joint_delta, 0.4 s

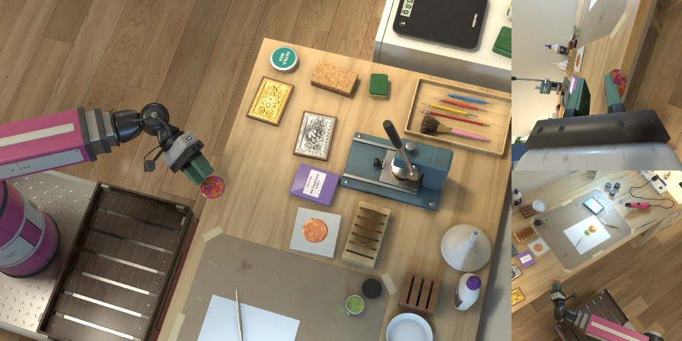R joints -32 83 19 3 -76 -63 -37, 561 207 45, 82 -50 -27, -49 -40 -77, 26. Camera 1011 -326 1685, -18 33 -93, 95 30 -8

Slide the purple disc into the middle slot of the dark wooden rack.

R477466493499414463734500
